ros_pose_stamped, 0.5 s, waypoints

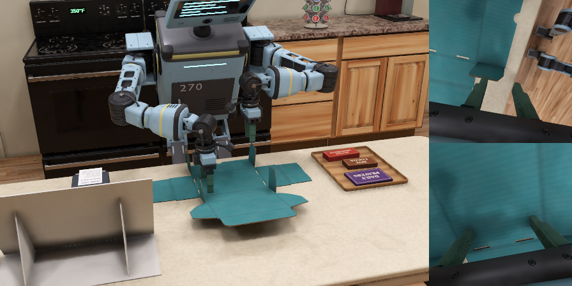R 550 -75 755, 0 0 -100, 100 2 0, 100. L 394 124 843, 1 0 -100, -100 -3 -1, 44. Base. Camera 2013 -328 1559, -90 17 -40, 20 98 -3
right_pose: {position: {x: 0.5495, y: -0.0747, z: 0.7547}, orientation: {x: -0.699, y: -0.715, z: -0.001, w: 0.001}}
right_gripper: {position: 0.0999}
left_pose: {position: {x: 0.3944, y: 0.1242, z: 0.8431}, orientation: {x: -0.716, y: 0.698, z: -0.001, w: 0.004}}
left_gripper: {position: 0.0442}
base: {forward: 0.0000, left: 0.0000, turn_left: 0.000}

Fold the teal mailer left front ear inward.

right_pose: {position: {x: 0.5500, y: -0.0756, z: 0.7358}, orientation: {x: -0.707, y: -0.707, z: -0.003, w: -0.001}}
right_gripper: {position: 0.1000}
left_pose: {position: {x: 0.3525, y: 0.1236, z: 0.7808}, orientation: {x: -0.719, y: 0.695, z: -0.001, w: 0.004}}
base: {forward: 0.0000, left: -0.0001, turn_left: 0.000}
